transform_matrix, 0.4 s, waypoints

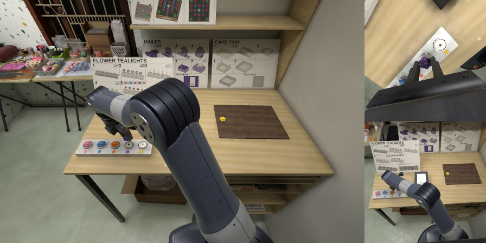R 498 334 89, 14 -11 -98, -59 -80 0, 30. Base. Head -6 45. Camera 22 146 632, 70 -7 -71, -10 -99 0
matrix: 0.791 -0.594 0.144 0.498 -0.584 -0.804 -0.108 0.334 0.180 0.001 -0.984 0.089; gripper: 0.030
base: 0.000 0.000 0.000
head: -0.104 0.787

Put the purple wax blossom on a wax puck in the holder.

matrix: 0.791 -0.594 0.144 0.496 -0.584 -0.804 -0.108 0.336 0.180 0.001 -0.984 0.077; gripper: 0.028
